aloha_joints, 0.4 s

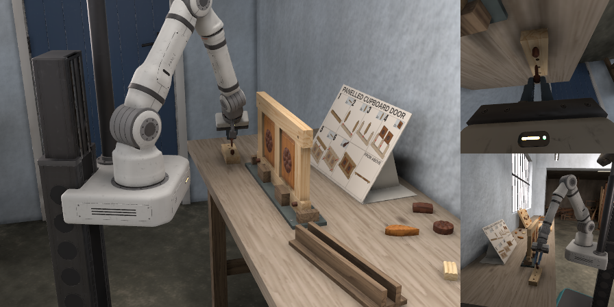R joints -56 31 128 109 29 29, 261 482 92, -12 64 -76, -97 -22 -3, 12. Torso joints 499. Base. Camera 544 -1542 739, -13 93 -33, 99 13 -2
[-0.977, 0.543, 2.228, 1.897, 0.509, 0.508, 0.11, 0.499, 0.000, 0.000, 0.000]

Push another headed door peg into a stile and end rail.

[-0.862, 0.300, 2.362, 1.820, 0.569, 0.341, 0.00, 0.499, 0.000, 0.000, 0.000]
